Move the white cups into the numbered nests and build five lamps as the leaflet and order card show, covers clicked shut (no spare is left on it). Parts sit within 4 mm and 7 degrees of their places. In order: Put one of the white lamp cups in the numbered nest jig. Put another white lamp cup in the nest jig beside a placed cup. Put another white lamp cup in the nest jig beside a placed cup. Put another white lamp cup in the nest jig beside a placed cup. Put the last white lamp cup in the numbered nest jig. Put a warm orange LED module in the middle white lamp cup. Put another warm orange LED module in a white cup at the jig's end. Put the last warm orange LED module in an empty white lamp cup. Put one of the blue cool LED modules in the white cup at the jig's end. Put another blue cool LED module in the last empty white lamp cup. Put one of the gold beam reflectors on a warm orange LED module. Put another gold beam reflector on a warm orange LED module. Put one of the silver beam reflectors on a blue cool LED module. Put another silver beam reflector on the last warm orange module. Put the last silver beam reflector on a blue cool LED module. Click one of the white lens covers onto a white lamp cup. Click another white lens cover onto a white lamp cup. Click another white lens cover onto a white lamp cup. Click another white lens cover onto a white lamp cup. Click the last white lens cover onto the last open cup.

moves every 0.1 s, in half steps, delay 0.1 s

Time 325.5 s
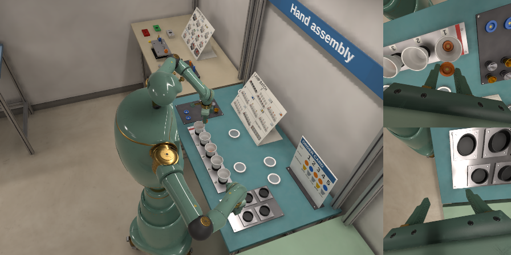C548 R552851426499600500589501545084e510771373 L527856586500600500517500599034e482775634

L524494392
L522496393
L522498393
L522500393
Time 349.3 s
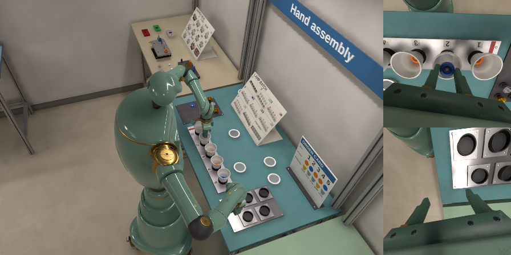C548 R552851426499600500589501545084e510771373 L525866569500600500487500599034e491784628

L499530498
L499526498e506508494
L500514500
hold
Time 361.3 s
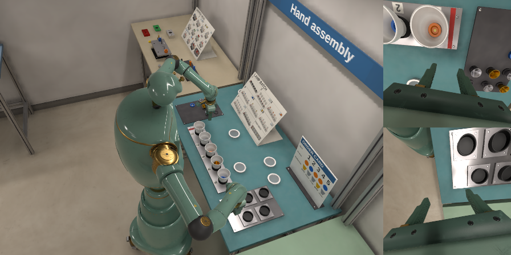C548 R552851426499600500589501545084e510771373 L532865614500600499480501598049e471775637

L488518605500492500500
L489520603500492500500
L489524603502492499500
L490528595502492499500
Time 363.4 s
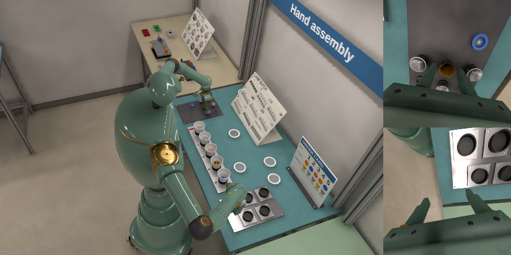C548 R552851426499600500589501545084e510771373 L528881652500600500470500595034e473781636

hold
L499496498
L499478498500500500494
L497458490
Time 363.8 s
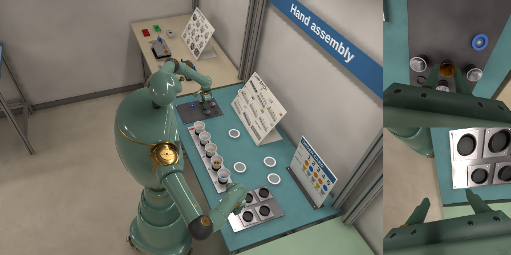C548 R552851426499600500589501545084e510771373 L528879652500600500470500595034e472780636

L492450461
L487448429
L483450409
L480456401
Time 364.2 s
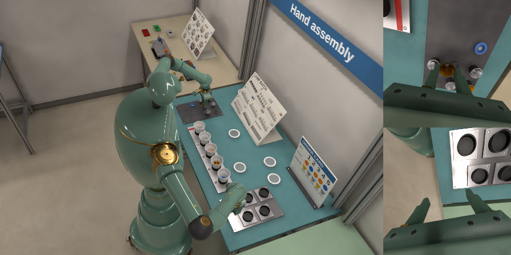C548 R552851426499600500589501545084e510771373 L525868638500600500470500595034e464774639

L479460399
L479462399
L479466397
L480468396
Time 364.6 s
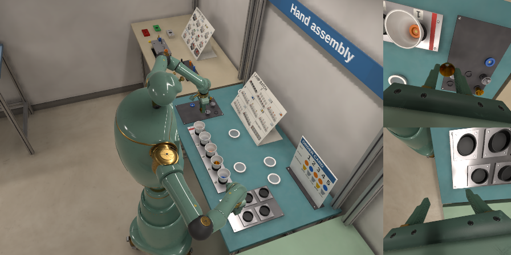C548 R552851426499600500589501545084e510771373 L521860616500600500470500595034e460772639

L481476394
L481488398
L484500419e538504494
L489508444500500500500e532504496
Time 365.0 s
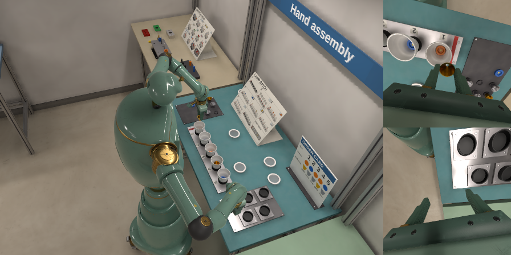C548 R552851426499600500589501545084e510771373 L517857596500600500470500595034e466773638

L496506472e517504497
L498502492e503506498
Le500500500
hold
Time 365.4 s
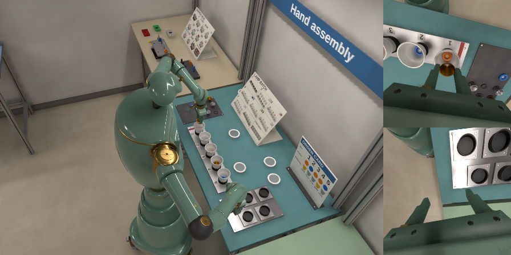C548 R552851426499600500589501545084e510771373 L516858592500600500470500595034e468774638

hold
L499520498
L499540498
L500544500
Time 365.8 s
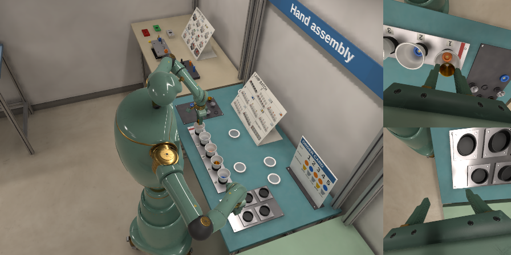C548 R552851426499600500589501545084e510771373 L516862592500600500470500595034e470775637

L500540500
L500536500
L500530500
L499516498
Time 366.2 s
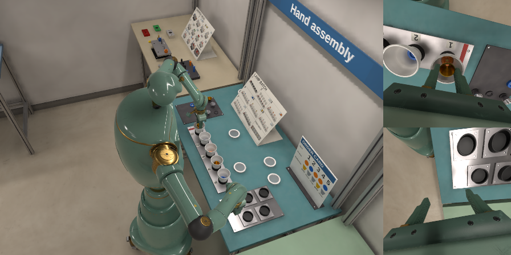C548 R552851426499600500589501545084e510771373 L516870592500600500470500595034e472779636

L500504500
hold
hold
hold
L498500501
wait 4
L498500501500500500514
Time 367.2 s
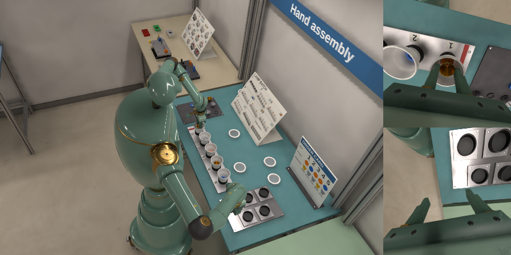C548 R552851426499600500589501545084e510771373 L516871592500600500470500595034e472779636

L498500501500500500503
hold
L499498498
hold
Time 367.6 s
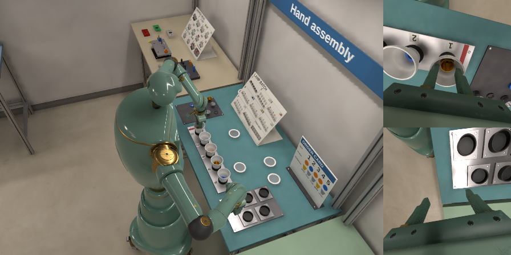C548 R552851426499600500589501545084e510771373 L516871592500600500470500595037e472779636

hold
L500500500
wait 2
L500478500500500500495
L501458506
L513452534500498500500
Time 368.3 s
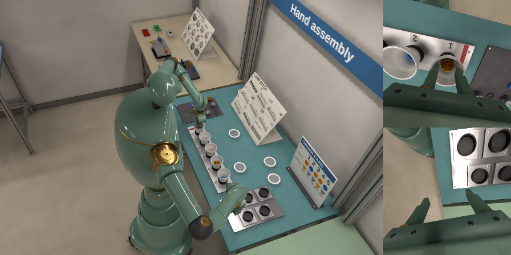C548 R552851426499600500589501545084e510771373 L516868592500600500470500595032e470777637

L526460566500496500500
L535480586500494500500
L539500593500492500517
L539512597500492500500
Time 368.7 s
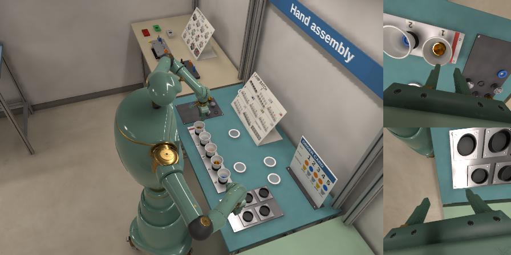C548 R552851426499600500589501545084e510771373 L522861607500600500466500594037e465773638

L538518596500492500500
L539520597500492500500
L540522595502494499500
L538524596502494499500
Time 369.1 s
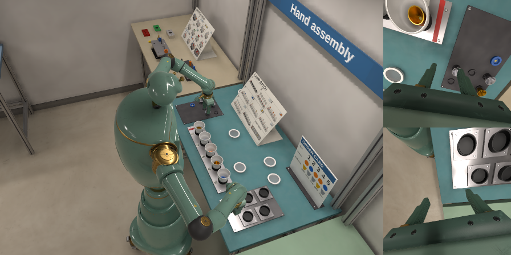C548 R552851426499600500589501545084e510771373 L531865628500600499461501592049e469775637

L537526594502492499500
L538530591502492499500
L536532588503494501500
L530528568502496499500
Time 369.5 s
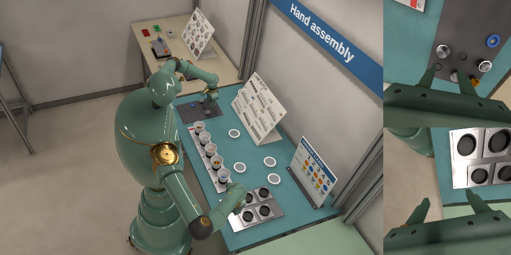C548 R552851426500600500589501545084e510771373 L539872648500600499456501590049e480781633

L519520546502496499500
L508512523
hold
hold
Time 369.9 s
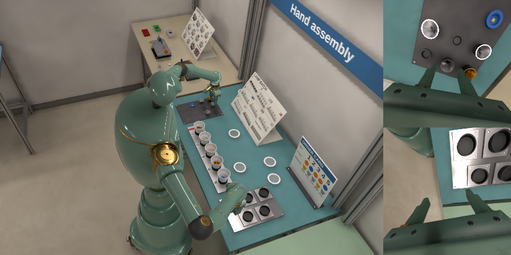C548 R552851426499600500589501545084e510771373 L543875657500600499454500589049e485785630

hold
L500510500
L500520500
L500526500e515510489
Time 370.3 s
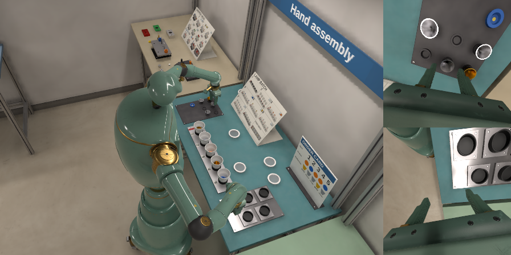C548 R552851426499600500589501545084e510771373 L543877657500600500454500589049e486787629

L500522500
L500512500
hold
hold
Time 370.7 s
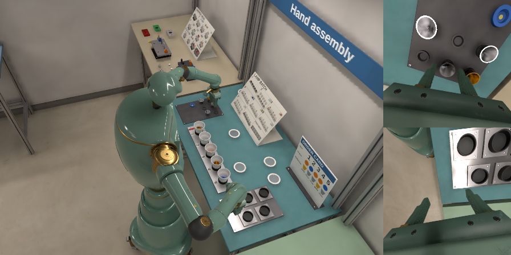C548 R552851426499600500589501545084e510771373 L543881657500600500454500589049e488788628

L500500500500500500481
hold
hold
hold
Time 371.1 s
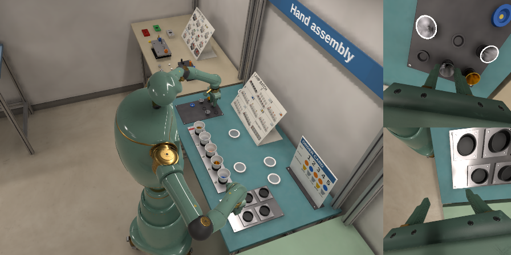C548 R552851426499600500589501545084e510771373 L543881657500600500454500589034e488788628

L500494500
L499478498500500500495
L499462489
L499460454500504500500
L502466418500508500500
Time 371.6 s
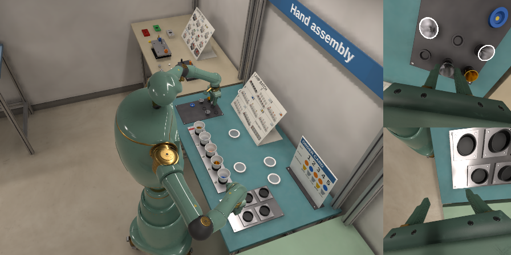C548 R552851426499600500589501545084e510771373 L543876655500600500454500589034e484783631

L503474400500510500500
L503478392498510501500
L503482392498510501500
L505482391498510501500e512486498
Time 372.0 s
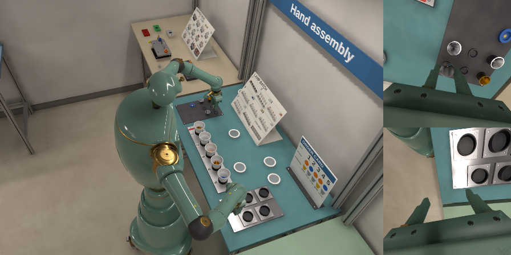C548 R552851426499600500589501545084e510771373 L544870633500600501461499592034e481779634

L502482391498510501500
L503482388498512501500
L504484390498512501500
L504484390500510500500
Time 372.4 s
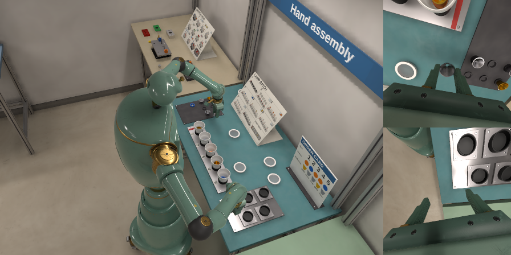C548 R552851426499600500589501545084e510771373 L545866609500600500469500595034e485777632

L503484392500510500500
L504484390498510501500
L504484390498510501500
L503486392500510500500e559496462
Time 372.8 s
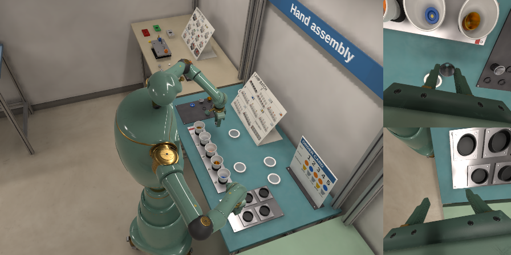C548 R552851426499600500589501545084e510771373 L546863585500600500476500597034e496778626

L504486390500512500500
L504486390500512500500
L503486392498510501500
L503486392498510501500
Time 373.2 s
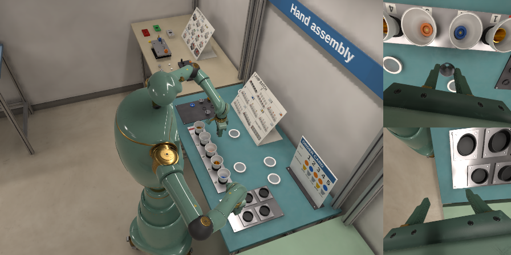C548 R552851426499600500589501545084e510771373 L547860561500600501484499599034e510778615

L504486390500510500500
L504488390500510500500
L503488392499510498500
L503488392497510499500
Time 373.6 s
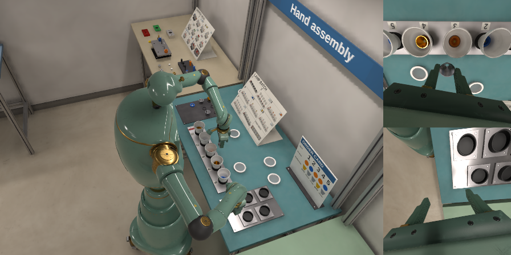C548 R552851426499600500589501545084e510771373 L548857537499600501491499600034e522778598

L503492392498510501500
L502494391500510500500
L503498392499510498500
L502502398499510498500
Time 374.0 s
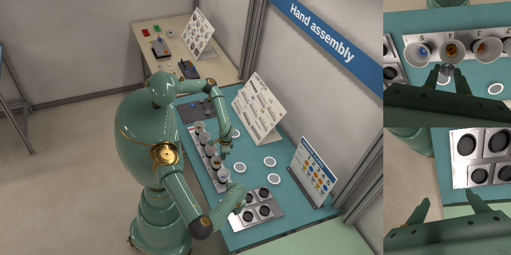C548 R552851426499600500589501545084e510771373 L548856514499600501499499600034e529779577

L502508418499508498500
L502512446499506498500
L501508474
hold
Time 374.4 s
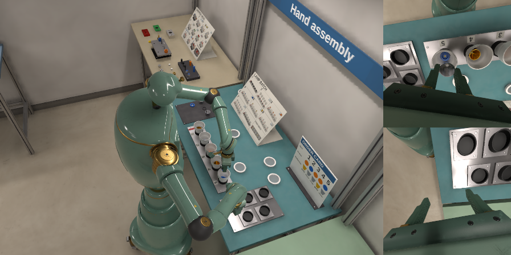C548 R552851426499600500589501545084e510771373 L549858498500600501504499600034e530781564

L498500501498500501500
hold
hold
L501520502
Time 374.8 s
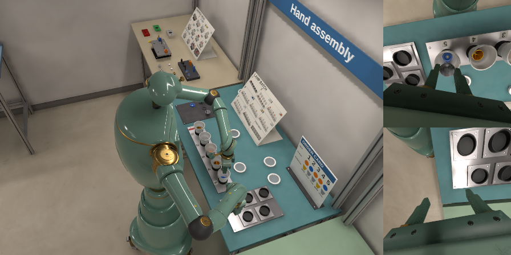C548 R552851426499600500589501545084e510771373 L549858498500600500504500600034e530781565

L502540503
L501546502
L501540502
L500536500
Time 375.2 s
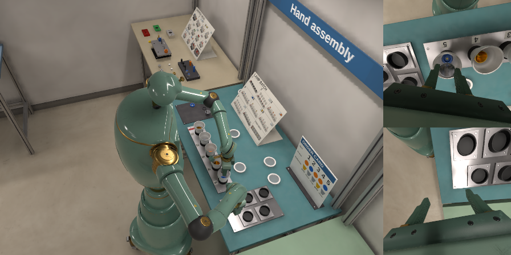C548 R552851426499600500589501545084e510771373 L549866498499600500504500600034e529787563

L500530500
L498518501
hold
hold
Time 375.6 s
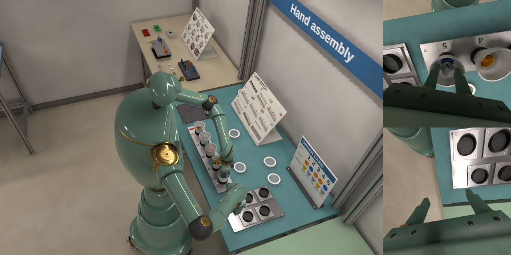C548 R552851426499600500589501545084e510771373 L549871498500600500504500600034e528790563

hold
hold
L500498500500500500514
L500500500500500500503
hold
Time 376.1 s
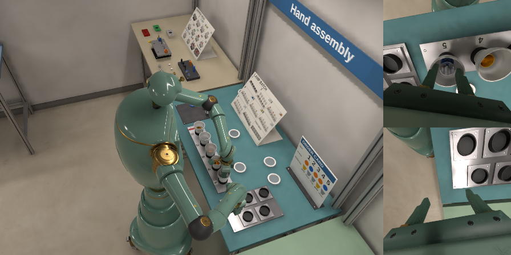C548 R552851426499600500589501545084e510771373 L549871498500600500504500600037e528790563

hold
hold
L498498501
hold
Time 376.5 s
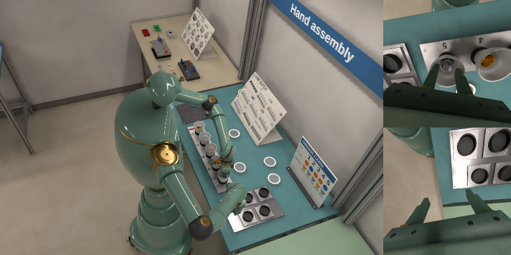C548 R552851426499600500589501545084e510771373 L549871498500600500505500600037e528790563

hold
hold
L500478500500500500495
L498458505
L495452535500498500500
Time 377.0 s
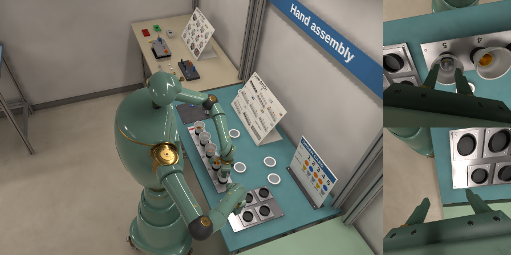C548 R552851426499600500589501545084e510771373 L549867498500600500505500600032e529787564

L491456569500494500500
L490470591500492500500
L488486604500492500517
L487496606501494502500
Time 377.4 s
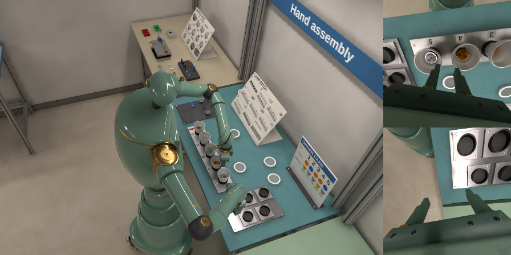C548 R552851426499600500589501545084e510771373 L547860516501600499500501600034e527781583

L485500607501492502500
L487502606501492502500
L487504606503492501500
L487504606502492499500
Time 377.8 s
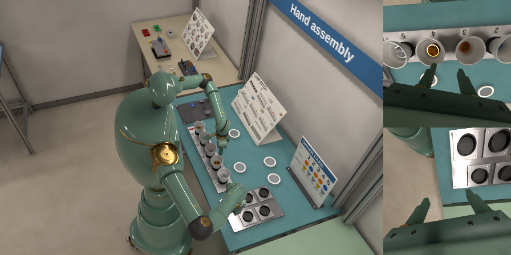C548 R552851426499600500589501545084e510771373 L544860539500600500494500600049e519779603

L487506606500492500500
L486506605501494502500
L487506606501494502500
L487508606500492500500
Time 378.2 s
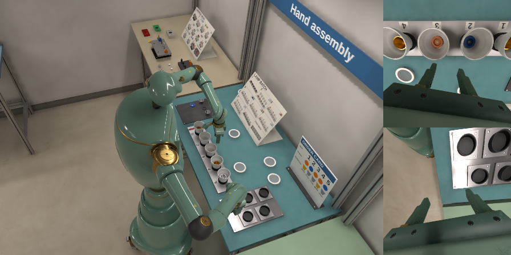C548 R552851426499600500589501545084e510771373 L542862563500600500489500599049e505778619

L488508604502492499500
L488508604503492501500
L487510606501492502500
L487512602500492500500
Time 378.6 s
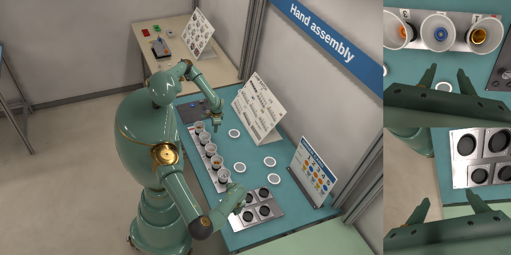C548 R552851426499600500589501545084e510771373 L539864585500600500483500599049e491777630

L486512605502492499500
L486512605502492499500
L487514602500492500500
L489516603500492500500
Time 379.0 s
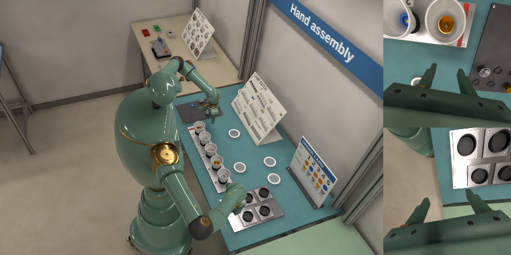C548 R552851426499600500589501545084e510771373 L536867608500600500477500597049e478776635

L489520603500494500500
L488524601500494500500
L487526595502492499500
L490526572502494499500
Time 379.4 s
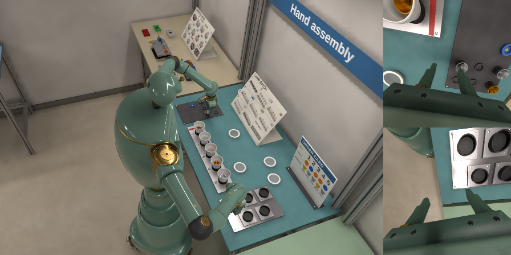C548 R552851426499600500589501545084e510771373 L534872630500600500472500596049e473777636

L494522547502496499500
L498512522
hold
hold
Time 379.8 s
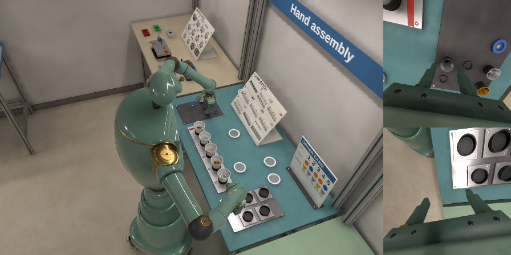C548 R552851426499600500589501545084e510771373 L533875636500600500470500595049e473778636

hold
hold
L500512500
L499522498e516506496
L499526498
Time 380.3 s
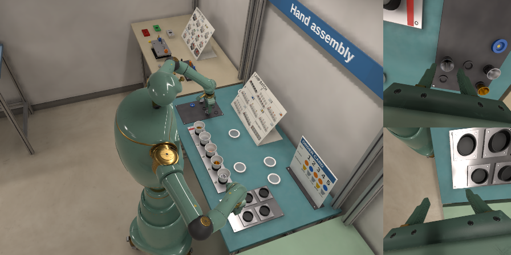C548 R552851426499600500589501545084e510771373 L533877636500600500470500595049e474779636

L500522500
L498514501
hold
hold
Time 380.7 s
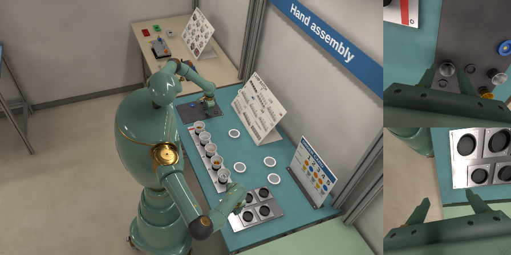C548 R552851426499600500589501545084e510771373 L533881636500600500470500595049e476780635

hold
L499500498498500501481
hold
hold
hold
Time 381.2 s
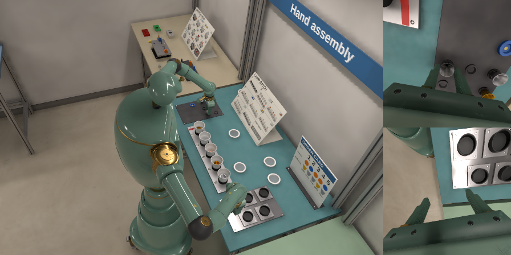C548 R552851426499600500589501545084e510771373 L533881636500600500470500595034e476780635

L500488500
L500470500500500500494
L499454482
L498444453501502502500
